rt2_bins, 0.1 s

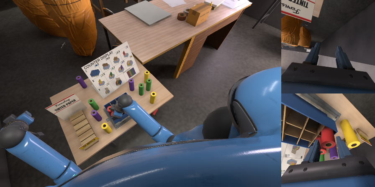R 422 39 1004, 19 36 -91, -88 47 1, 47. L 474 458 1189, 68 41 -60, -52 86 0, 47. Base. Camera 94 -23 1755, 48 -17 -86, -34 -94 0

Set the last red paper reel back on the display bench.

0 128 128 135 128 128 128 128 128 128 128 128 128 128 128 128 128 128
